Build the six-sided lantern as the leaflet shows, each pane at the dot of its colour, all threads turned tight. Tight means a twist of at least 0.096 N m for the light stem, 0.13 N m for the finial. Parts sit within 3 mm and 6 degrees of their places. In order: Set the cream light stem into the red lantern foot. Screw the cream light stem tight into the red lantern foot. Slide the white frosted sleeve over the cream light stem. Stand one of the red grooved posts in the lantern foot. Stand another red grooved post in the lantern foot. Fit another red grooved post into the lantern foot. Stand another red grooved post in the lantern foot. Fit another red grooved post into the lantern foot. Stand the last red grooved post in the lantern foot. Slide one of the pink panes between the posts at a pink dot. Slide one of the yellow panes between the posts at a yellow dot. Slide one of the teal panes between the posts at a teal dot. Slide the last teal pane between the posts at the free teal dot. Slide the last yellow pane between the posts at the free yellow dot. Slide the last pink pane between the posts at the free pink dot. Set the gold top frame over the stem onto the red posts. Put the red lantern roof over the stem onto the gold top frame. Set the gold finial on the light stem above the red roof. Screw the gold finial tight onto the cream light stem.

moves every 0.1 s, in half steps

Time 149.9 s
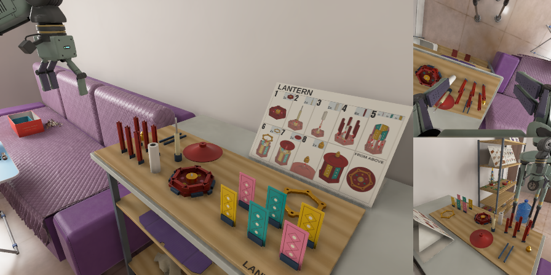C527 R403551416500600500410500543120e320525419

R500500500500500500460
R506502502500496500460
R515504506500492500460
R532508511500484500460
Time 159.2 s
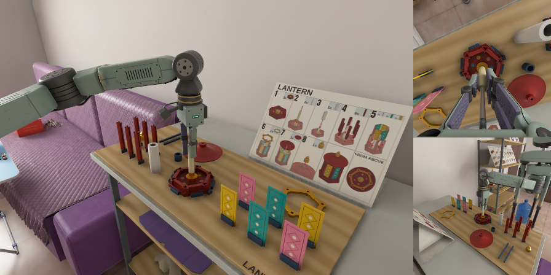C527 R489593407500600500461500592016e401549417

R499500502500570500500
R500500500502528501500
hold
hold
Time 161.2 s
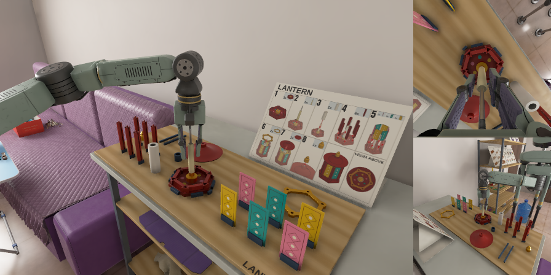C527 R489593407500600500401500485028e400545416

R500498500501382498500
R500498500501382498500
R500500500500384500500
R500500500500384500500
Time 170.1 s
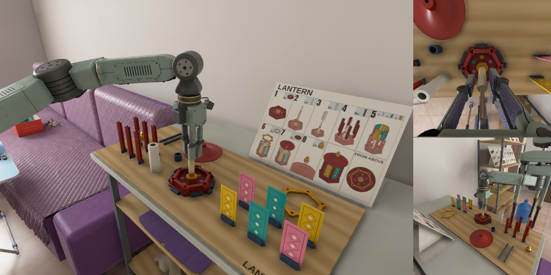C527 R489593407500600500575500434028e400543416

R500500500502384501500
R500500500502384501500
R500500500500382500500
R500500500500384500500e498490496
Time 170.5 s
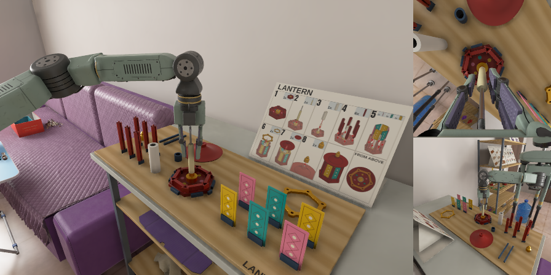C527 R489593407500600500599500510028e399540414

R500500500500384500500
R500500500500384500500
R500500500500384500500
R500498500500410500500
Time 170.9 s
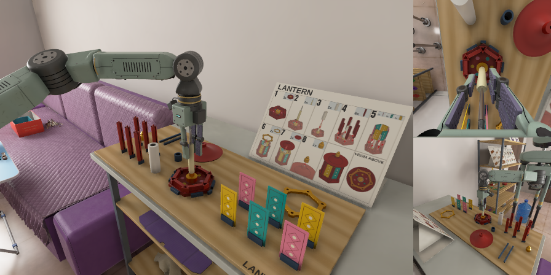C527 R489593407500600500560500580028e399537413

R500500500500452500500
hold
hold
R500500500500500500472
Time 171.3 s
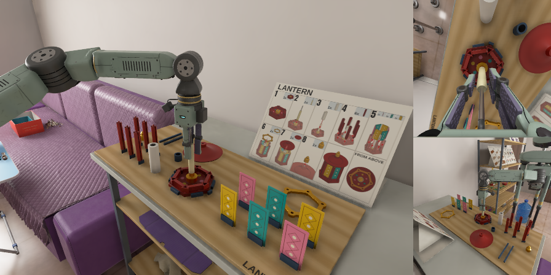C527 R489593407500600500542500591028e399536413

hold
hold
hold
hold
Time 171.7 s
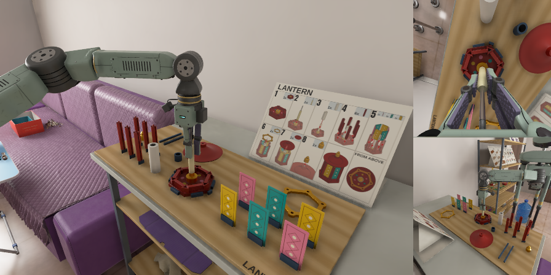C527 R489593407500600500541500591016e399536413

hold
hold
hold
hold
hold
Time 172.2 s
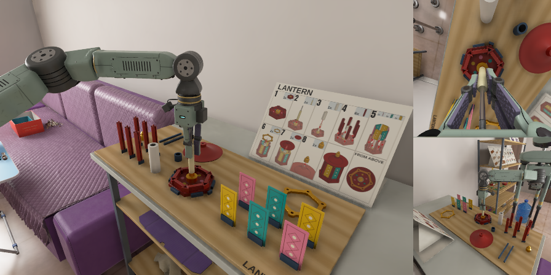C527 R489593407500600500541500591016e399536413

R500500500500546500500
R500500500500592500500
R500500500500616500500
R500500500500618500500
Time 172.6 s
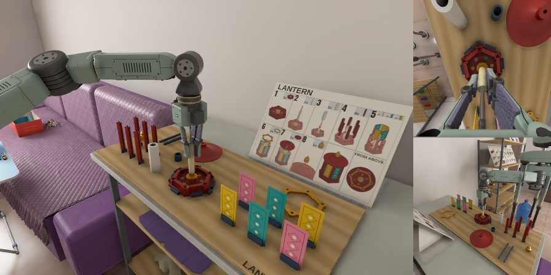C527 R489593407500600500586500550016e399538414

R500500500500616500500
R500500500500616500500
R500500500500616500500
R500500500500618500500
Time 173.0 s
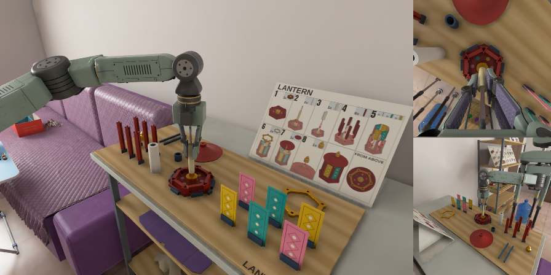C527 R489593407500600501596500471016e399541415

R500500500499616502500
R500500500499618502500
R500500500500616500500
R498500499500614500500
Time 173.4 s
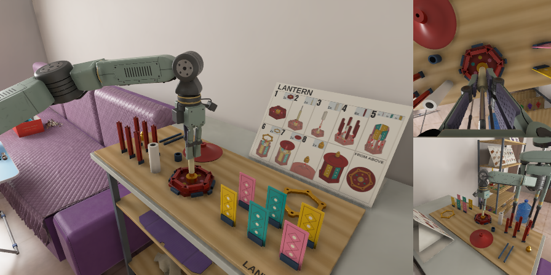C527 R489593407500600500544500410016e400544416

R500500500500616500500
R500500500499618502500
R500500500499616502500
R498500499500618500500
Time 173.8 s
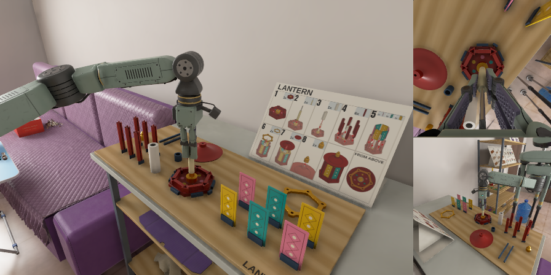C527 R489593407500600500463500407016e401547417

R498500499500618500500
R499500502499616502500
R500500500499618502500
R500500500500618500500
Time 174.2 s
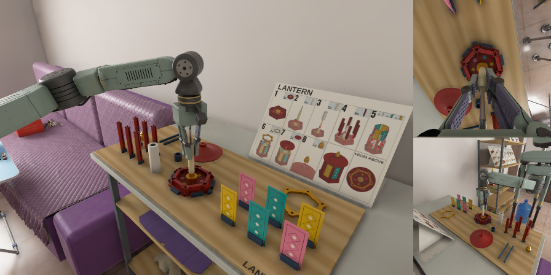C527 R489593407500600500411500455016e401549417

R500500500500614500500
R499500502500614500500
R499500502500616500500
R499500502500618500500
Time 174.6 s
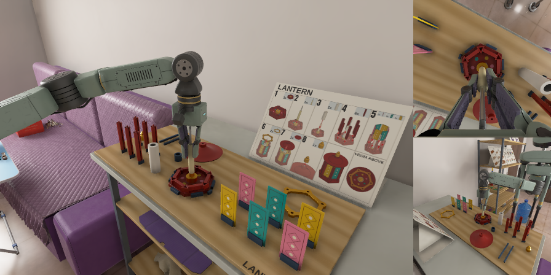C527 R489593407500600500410501544016e401551417

R500500500502616501500
R500500500502616501500
R499500502500614500500
R499500502500608500500
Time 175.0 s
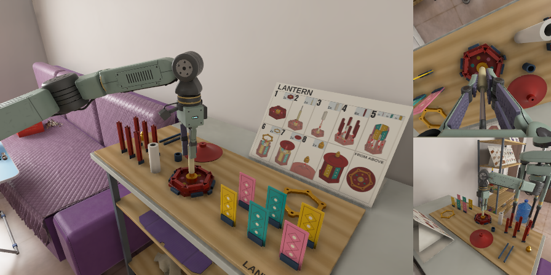C527 R489593407500600500471500596016e401552418

R500500500502570501500
R500500500
hold
R499500502500500500500
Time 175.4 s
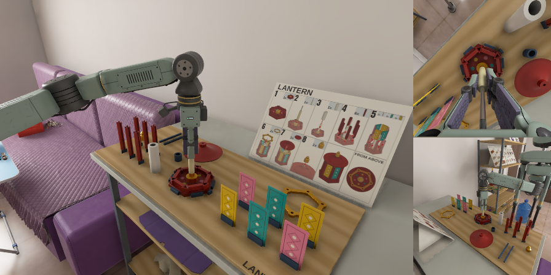C527 R489593406500600500492500600016e402553417

hold
R500500500500500500512
hold
hold
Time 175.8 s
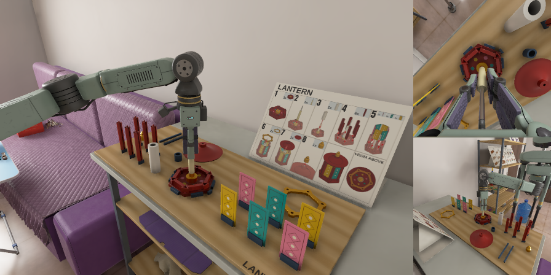C527 R489593407500600500492500600024e402553418

hold
R500500500500492500500
R500500500500454500500
R500500500500412500500
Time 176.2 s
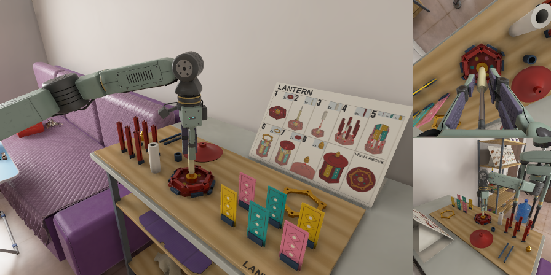C527 R489594407500600500479500598028e402553417

R500500500500390500500
R500500500500386500500
R500500500500382500500e500498500
R500498500500382500500
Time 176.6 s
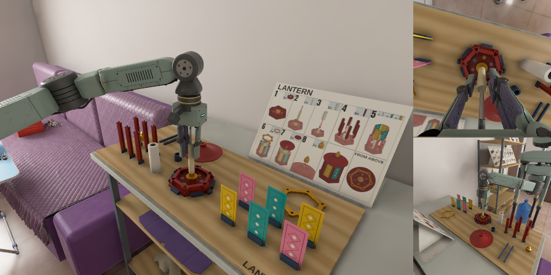C527 R489593407500600500410500544028e401551417

R500500500500384500500
R500500500500386500500
R500500500500384500500
R500500500500382500500
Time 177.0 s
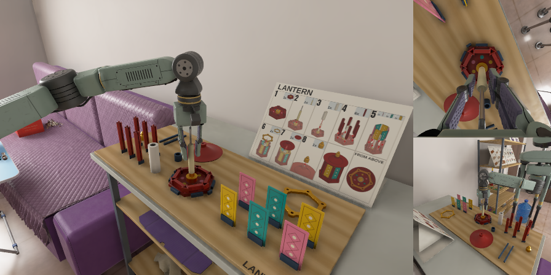C527 R489593407500600500407500464028e401550417

R500500500502382501500
R500500500500386500500
R500500500500384500500
R499500502500382500500
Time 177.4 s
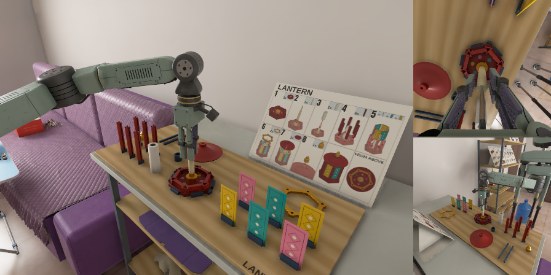C527 R489594407500600500462500408028e400548417

R500498500500384500500
R500498500500382500500
R500500500500386500500
R500500500500386500500
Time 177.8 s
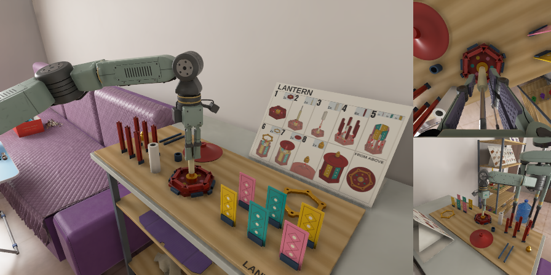C527 R489593407500600500543500410028e400545416

R500500500502382501500
R500500500502384501500e501492496
R501500498500384500500
R500500500501384498500
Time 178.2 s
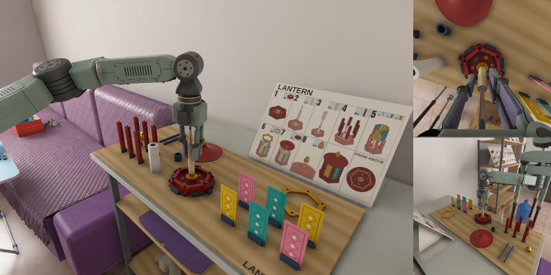C527 R489593407500600500595500469028e400543415

R500500500501384498500
R500500500500382500500
R500500500500384500500
R500500500500384500500
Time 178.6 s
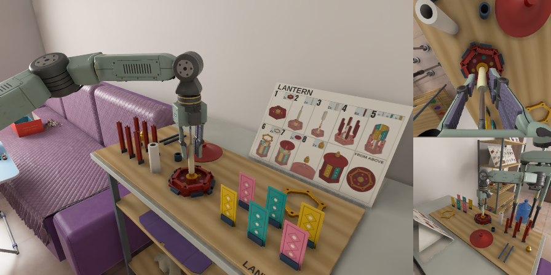C527 R489594407500600500592500540028e399539414

R500500500500384500500
R500500500500390500500
R500498500500428500500
hold
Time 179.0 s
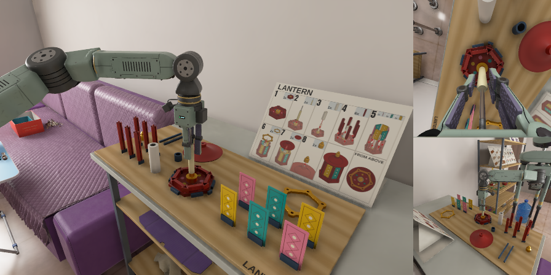C527 R489593407500600500542500591028e399536413

hold
R500500500500500500472
R500500500
hold
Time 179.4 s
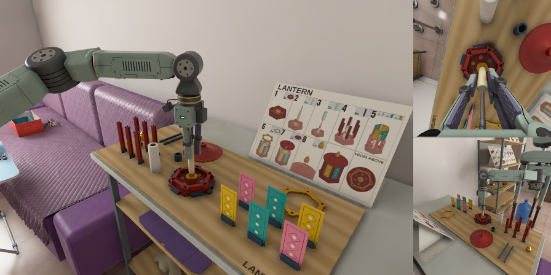C527 R489593407500600500541500591018e399536413

hold
hold
hold
hold
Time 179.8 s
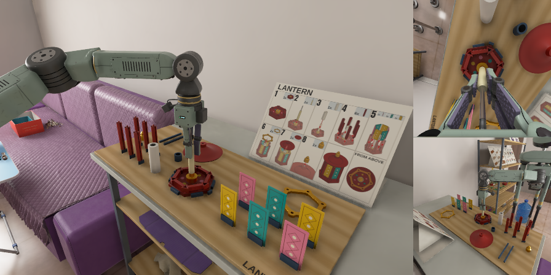C527 R489593407500600500541500591016e399536413

hold
R500500500500546500500
R500500500500592500500
R500500500500614500500
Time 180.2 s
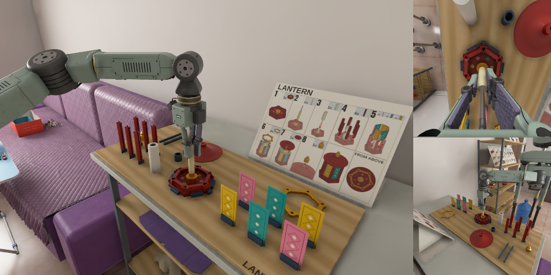C527 R489593407500600500574500567016e399537414

R500500500500616500500
R500500500500616500500
R500500500499616502500
R500500500499618502500
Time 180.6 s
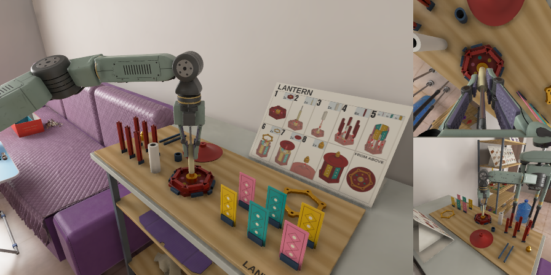C527 R489593407500600501600500491016e399541415

R500500500499614502500
R500500500500618500500
R500500500500614500500
R500500500500618500500
